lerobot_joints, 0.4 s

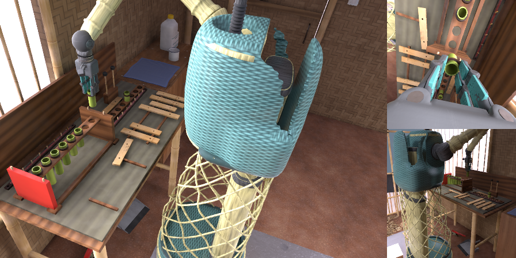R joints 125 16 46 111 116 52 -16, 650 9 311, -1 -1 -100, 100 -5 -1, 29. Torso joints 829. Base. Camera -59 1007 1084, 16 -75 -64, -95 -28 10
{"j1.pos": 124.7, "j2.pos": 16.5, "j3.pos": 45.7, "j4.pos": 111.2, "j5.pos": 116.3, "j6.pos": 52.1, "j7.pos": -15.6, "grip.pos": 26, "t1.pos": 828.8, "forward.pos": 0.0, "left.pos": 0.0, "turn_left.pos": 0.0}

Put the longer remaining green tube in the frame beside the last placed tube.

{"j1.pos": 122.4, "j2.pos": 8.8, "j3.pos": 48.4, "j4.pos": 106.9, "j5.pos": 117.9, "j6.pos": 51.0, "j7.pos": -11.8, "grip.pos": 21, "t1.pos": 828.8, "forward.pos": 0.0, "left.pos": 0.0, "turn_left.pos": 0.0}
